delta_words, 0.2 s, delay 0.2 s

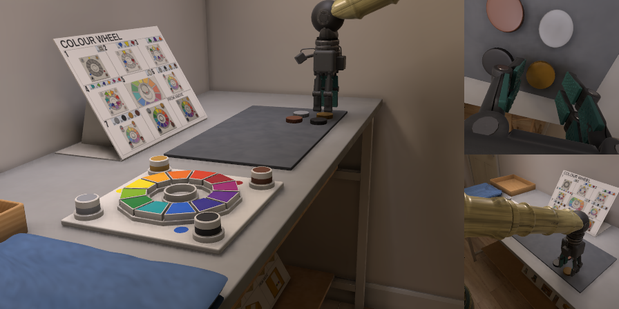R 250 294 1387, 0 100 0, 40 0 92, 56. Camera 343, -1 30 95, 100 3 0

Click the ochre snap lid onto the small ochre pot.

R left 1 down 12 near 1 cw 1
